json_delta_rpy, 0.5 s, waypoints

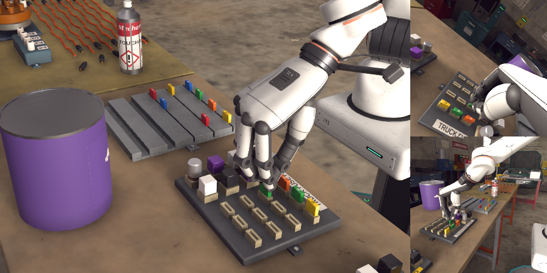R 567 208 48, 6 0 -100, 100 0 6, 0, tips 21 61 175, 33 71 177, 9 71 175, -14 57 90, -30 56 81. Base. Camera 1001 734 532, -43 -74 -52, -87 50 2

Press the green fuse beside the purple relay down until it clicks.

{"arm": {"position": {"x": -2.7, "y": -0.7, "z": -20.0}, "rotation": {"roll": -0.1, "pitch": 0.5, "yaw": -0.2}, "thumb": {"thumb_x": 2.7, "thumb_y": 24.5, "thumb_z": -9.8}, "index": {"index_x": -2.9, "index_y": -11.4, "index_z": -4.4}, "middle": {"middle_x": -0.5, "middle_y": -8.5, "middle_z": -2.8}, "ring": {"ring_x": 0.2, "ring_y": 1.5, "ring_z": -7.8}, "little": {"little_x": -0.2, "little_y": 1.9, "little_z": -6.1}}, "base": {"forward": -0.5, "left": 0.0, "turn_left": 0.0}}
